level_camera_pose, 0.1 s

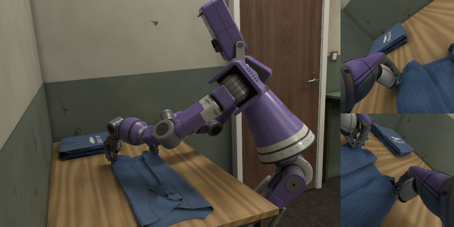R -120 522 1497, -3 100 3, -64 -4 76, 2, tips 17 41 123, 21 58 126, 4 57 125, -13 53 121. L -316 519 1420, -3 100 3, 53 4 -85, 0, tips 17 -43 122, 20 -58 125, 4 -57 125, -13 -53 122. Base. Camera 1361, -1 21 98, 100 7 0
R470631624497600503436496576002t500500500i500500500m500500500r500500500 L421630605497600503553504415000t500500500i500500500m500500500r500500500 B500500500

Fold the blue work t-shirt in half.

R470626625495600505434492575000t500516494i499486495m500494498 L421625606495600507554508416000t500487494i500511496m500505498
